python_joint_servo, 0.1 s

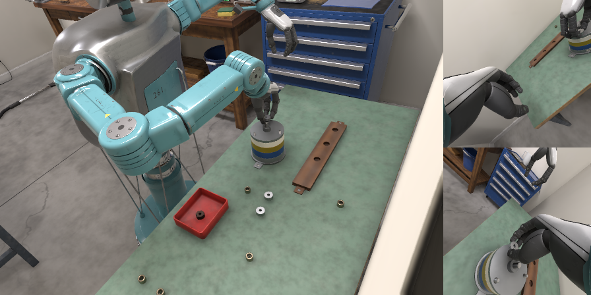R joints 98 34 -81 100 97 -62 -14, 501 -45 104, 0 -1 -100, 21 98 -1, 14, tips 15 33 124, 24 62 125, 6 62 125. L joints 119 66 -91 129 78 -74 52, 470 231 170, 0 0 -100, -97 25 0, 30, tips 15 -24 125, 23 -70 126, 6 -69 125. Torso joints 235. Base. Camera 722 -700 606, -38 66 -65, 91 39 -14
right.servo_j([1.712, 0.602, -1.417, 1.750, 1.688, -1.077, -0.239])
right.gripper.move(0.014)
right.move_thumb(0.015, 0.033, 0.124)
right.move_index(0.024, 0.062, 0.125)
right.move_middle(0.006, 0.062, 0.125)
left.servo_j([2.081, 1.160, -1.581, 2.256, 1.356, -1.288, 0.903])
left.gripper.move(0.030)
left.move_thumb(0.015, -0.024, 0.125)
left.move_index(0.023, -0.070, 0.126)
left.move_middle(0.006, -0.069, 0.125)
torso.move(0.235)
base.move(0.000, 0.000, 0.000)

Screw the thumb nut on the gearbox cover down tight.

right.servo_j([1.763, 0.636, -1.489, 1.932, 1.348, -1.048, 0.430])
right.gripper.move(0.000)
right.move_thumb(0.017, 0.045, 0.120)
right.move_index(0.023, 0.056, 0.124)
right.move_middle(0.006, 0.056, 0.123)
left.servo_j([2.081, 1.159, -1.581, 2.255, 1.355, -1.289, 0.903])
left.move_index(0.023, -0.070, 0.125)
left.move_middle(0.006, -0.070, 0.125)
